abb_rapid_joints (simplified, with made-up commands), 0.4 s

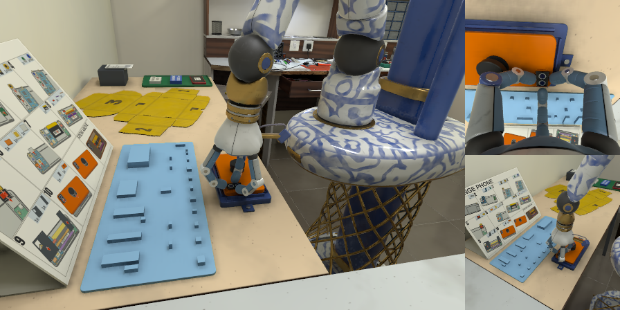R joints -26 27 -8 126 3 23 -36, 425 119 28, 8 -1 -100, 61 79 4, 24, tips 0 -20 132, 18 10 132, -17 10 132. Torso joints 505. Base. Camera 616 563 360, -35 -81 -47, -93 37 5
MoveAbsJ [-26.1,27.1,-7.5,125.7,3.0,23.3,-35.6], v10, fine, tool0;
g_MoveTo 23.9;
Set_thumb [0.0,-20.0,132.4];
Set_index [17.9,10.3,132.2];
Set_middle [-16.6,9.7,132.4];
Set_torso [505.0];
Set_base [0.0,0.0,0.0];

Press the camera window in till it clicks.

MoveAbsJ [-26.2,26.1,-7.6,125.7,2.8,24.1,-35.5], v20, fine, tool0;
g_MoveTo 24.5;
Set_thumb [0.0,-20.9,132.9];
Set_index [17.7,10.1,132.4];
Set_middle [-17.2,9.7,132.4];
Set_base [0.1,-0.1,0.0];
